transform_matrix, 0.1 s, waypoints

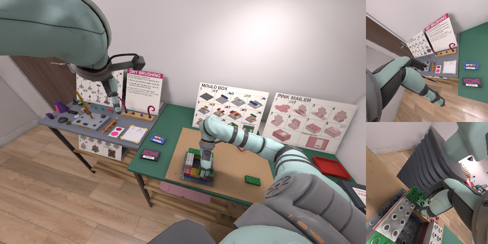R 277 -282 83, 0 0 -100, -72 70 0, 27, tips 13 18 104, 18 58 105, 3 59 105. L 475 -44 397, 0 0 -100, -100 0 0, 81, tips 13 10 103, 18 -89 104, 3 -90 105. Base. Camera 120 -47 599, 62 -41 -67, -52 -85 5
right matrix: -0.695 -0.719 0.004 0.277 -0.719 0.695 0.001 -0.282 -0.003 -0.002 -1.000 0.083; gripper: 0.027; thumb: 0.013 0.018 0.104; index: 0.018 0.058 0.105; middle: 0.003 0.059 0.105
left matrix: 0.000 -1.000 0.000 0.475 -1.000 0.000 0.002 -0.044 -0.002 0.000 -1.000 0.397; gripper: 0.081; thumb: 0.013 0.010 0.103; index: 0.018 -0.089 0.104; middle: 0.003 -0.090 0.105
base: 0.000 0.000 0.000

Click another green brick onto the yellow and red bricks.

right matrix: -0.690 -0.724 -0.002 0.277 -0.724 0.690 0.003 -0.282 -0.001 0.003 -1.000 0.078; gripper: 0.013; thumb: 0.014 0.030 0.102; index: 0.018 0.050 0.103; middle: 0.003 0.056 0.104
left matrix: 0.000 -1.000 -0.001 0.475 -1.000 0.000 0.001 -0.044 -0.001 0.001 -1.000 0.397
